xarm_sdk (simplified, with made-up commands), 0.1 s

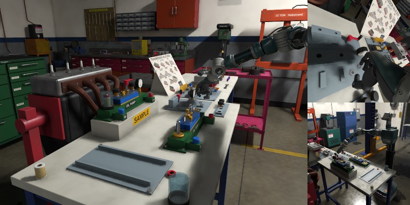R 537 -595 46, -1 -1 -100, 77 -64 0, 20, tips 17 23 106, 17 71 108, 7 44 75, -10 40 66, -21 39 60. Base. Camera 268 651 392, 41 -87 -28, -91 -42 -1
arm.set_servo_cartesian([536.7, -594.7, 45.6, -180.0, 0.5, 50.1])
arm.set_gripper_position(174)
arm.move_thumb(16.9, 22.7, 106.2)
arm.move_index(16.7, 71.2, 108.0)
arm.move_middle(6.5, 43.6, 74.5)
arm.move_ring(-9.7, 40.0, 66.2)
arm.move_little(-21.4, 39.0, 59.8)
base.move(0.0, 0.0, 0.0)

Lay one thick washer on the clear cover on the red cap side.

arm.set_servo_cartesian([536.6, -594.6, 41.9, -180.0, 0.3, 50.3])
arm.set_gripper_position(176)
arm.move_thumb(16.7, 22.3, 106.7)
arm.move_index(16.9, 70.6, 108.3)
arm.move_middle(6.0, 43.6, 74.3)
arm.move_ring(-9.9, 40.7, 65.9)
arm.move_little(-21.1, 38.7, 60.0)
